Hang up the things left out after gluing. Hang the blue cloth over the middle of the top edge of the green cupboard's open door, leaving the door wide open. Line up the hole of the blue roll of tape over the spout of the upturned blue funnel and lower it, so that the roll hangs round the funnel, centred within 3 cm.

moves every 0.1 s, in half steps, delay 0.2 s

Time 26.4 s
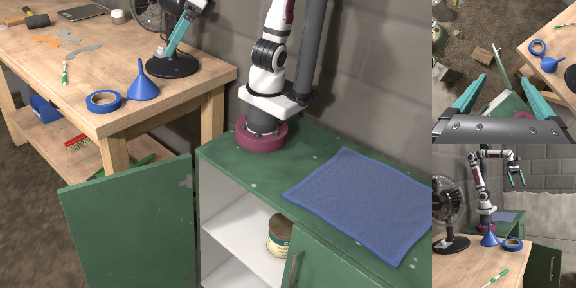C536 R473589470448586499501502600080

hold
R498502496500498500500
R493506486504492504500
R486514465507480508500
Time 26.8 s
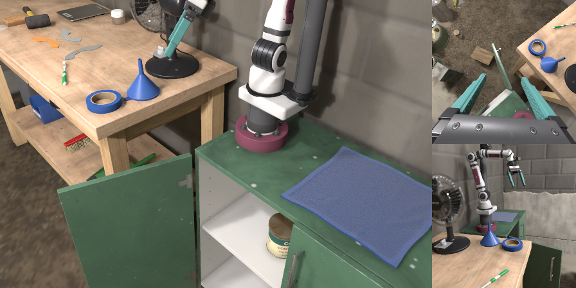C536 R473589470448586498501502600080

R482524439509464513500
R484534409511448519500
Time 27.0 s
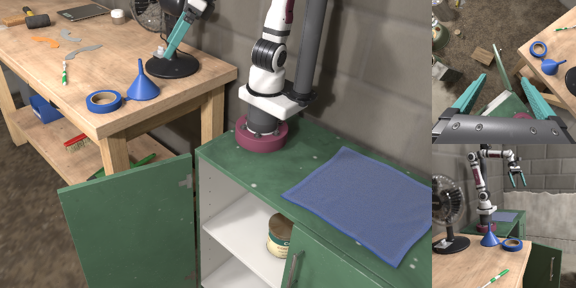C536 R471590466446584497494499600080

R496544377513434523500
R520560349513420523500
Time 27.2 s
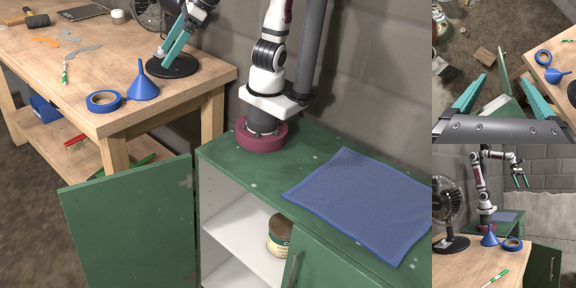C536 R469594457442581491477494597080

R557576329511406521500
R606590320509394517500
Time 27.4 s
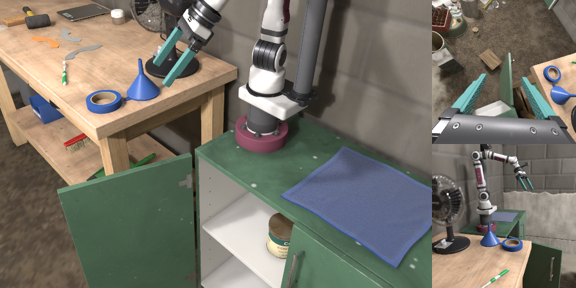C536 R471600442439577479452485587080

R657604330507384510500
R703616359504380502500
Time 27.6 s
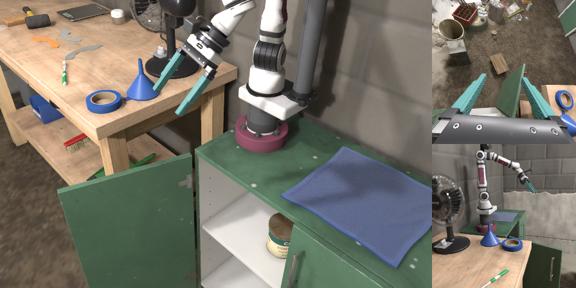C536 R481609423445574462426477563080

R741622401505380492500
R761620455505384484500
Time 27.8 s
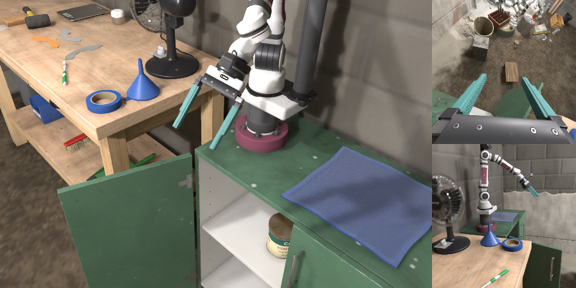C536 R501621408463574444407474526080

R760612507507390478500
R739600549510402475500
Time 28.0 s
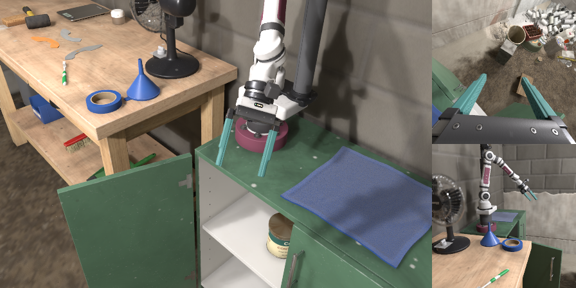C536 R527633402491577437404477486080

R707582577512414475500
R663558585510430475500
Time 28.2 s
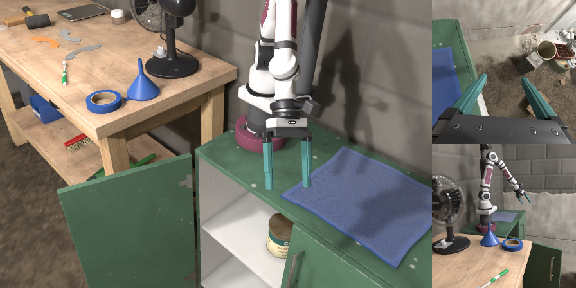C536 R553643406518579442413485453080

R617540578509448479500
R573522557507466484500
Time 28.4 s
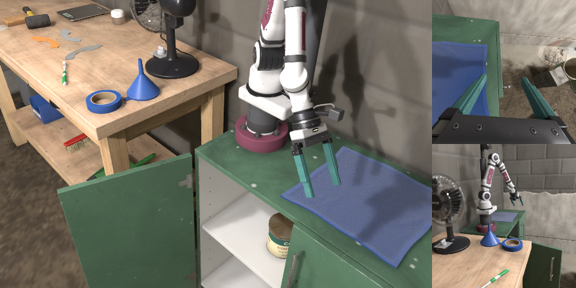C536 R570649415537579451427493432080

R534510530505482490500
hold
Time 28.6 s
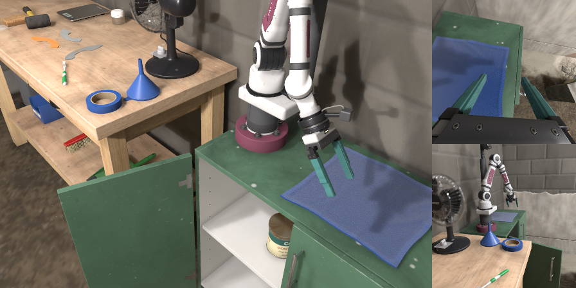C536 R578652421547578459436498423080

hold
R502502500500500500494
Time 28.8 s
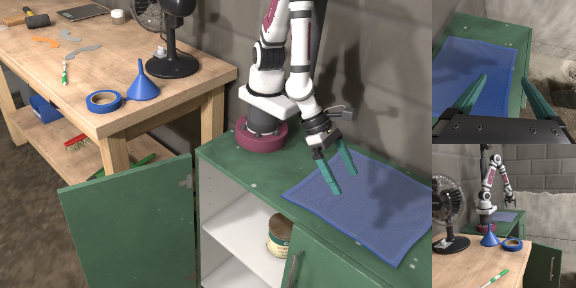C536 R580652423549578461438500421080

R506518498
R510538499500500500486
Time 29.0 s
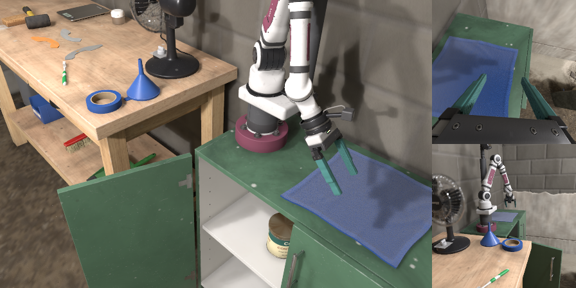C536 R580653423549578461438500421076

R516558499
R520570499500500500490
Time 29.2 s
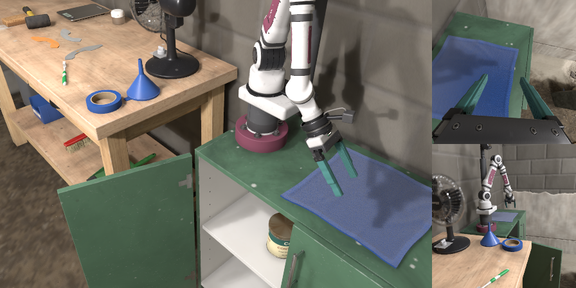C536 R581656422549578461438500421062

R520576499
R518572499
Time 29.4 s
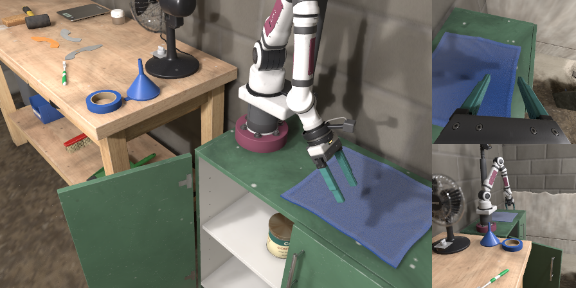C536 R583664422549578461438500421052

R514558499
R508544499
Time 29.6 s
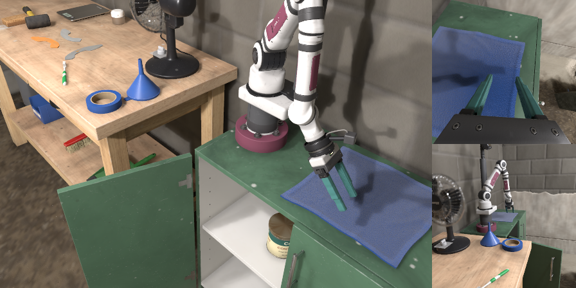C536 R585672422550578461438500421052

R504532498
R502522500500500500497
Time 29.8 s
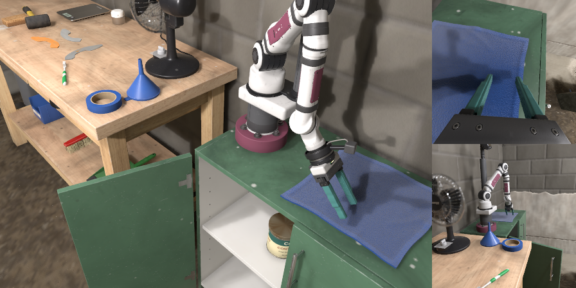C536 R586677422550578461438500421052

hold
R500502500
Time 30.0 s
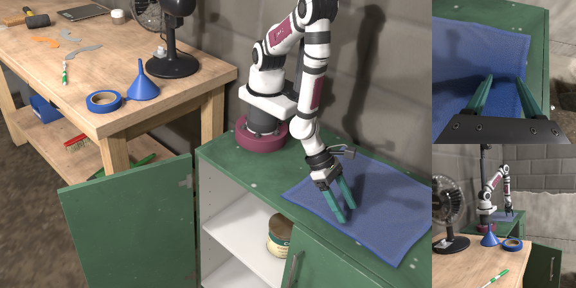C536 R587679422550578461438500421052

hold
hold
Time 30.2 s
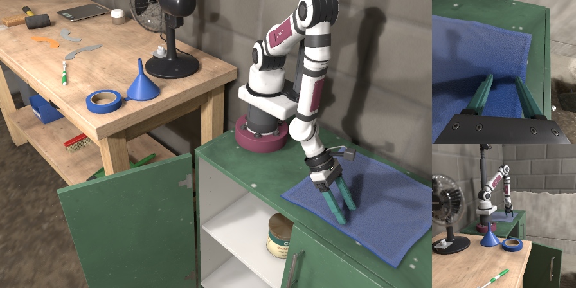C536 R587679422550578461438500421050

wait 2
R500504498
R500506498
R500506500
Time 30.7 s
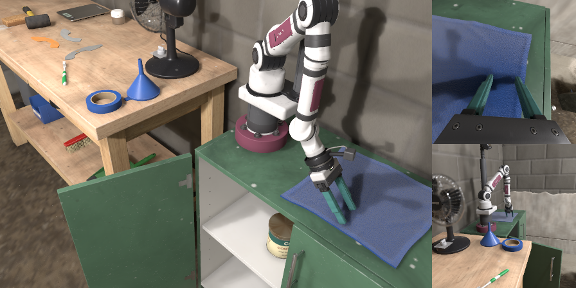C536 R587680422550578461438500421049

hold
hold
R500506500502500500490
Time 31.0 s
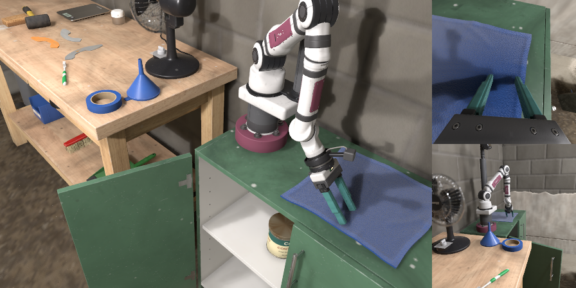C536 R587680422550577461438500421049

R500506500502500500490
R500506500500500502490
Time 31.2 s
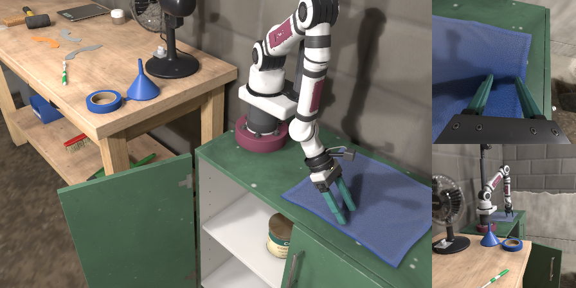C536 R587680422550577461438500421049

R500506500500500502490
R500504502502500500490
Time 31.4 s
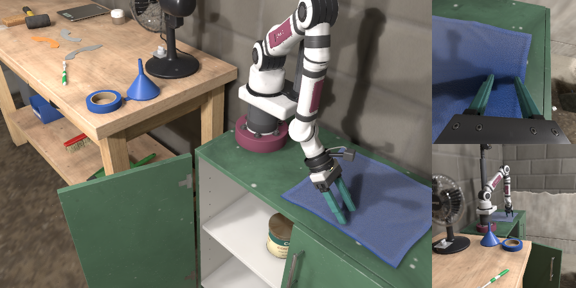C536 R587680422550577461438500421040

R500506500502500500490
R500506500500500502490
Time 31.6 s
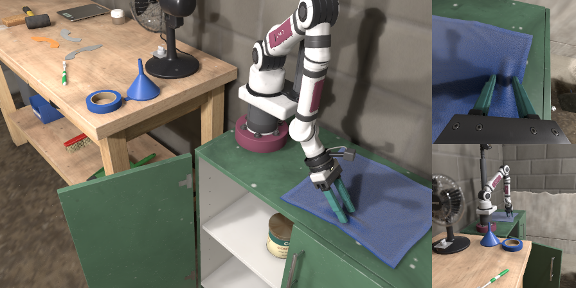C536 R587680422550577461438500421030

R500504500500500502490
R500506500502500500490
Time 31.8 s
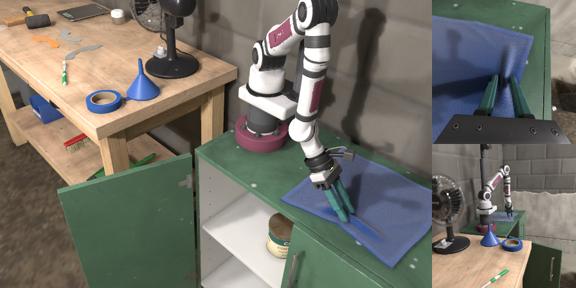C536 R587680422550577461438500421021

R500506500502500500491
R500504502500500500494
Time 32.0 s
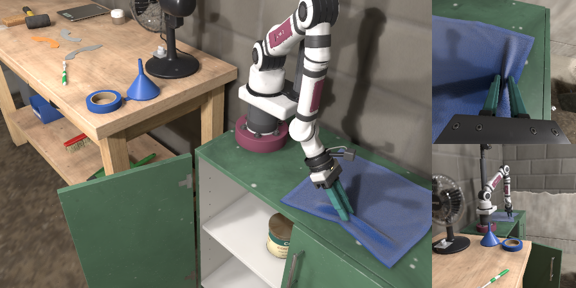C536 R587680422550577461438500421011

hold
hold
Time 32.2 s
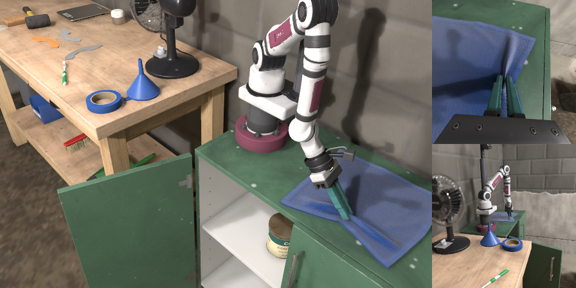C536 R587680422550577461438500421006

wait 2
R500506500502500502490
hold
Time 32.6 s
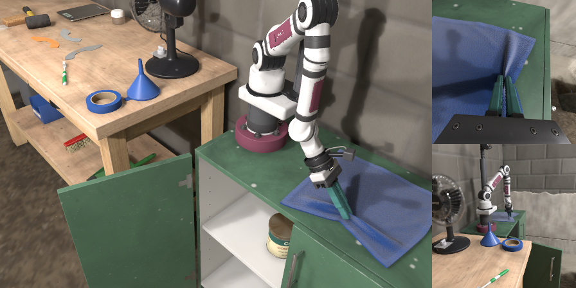C536 R587680422550577461438500421006

hold
hold
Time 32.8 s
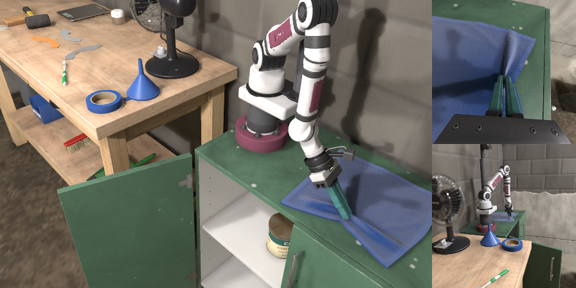C536 R586680422550577461438500421005

hold
R502482498
R504456496
R506424492
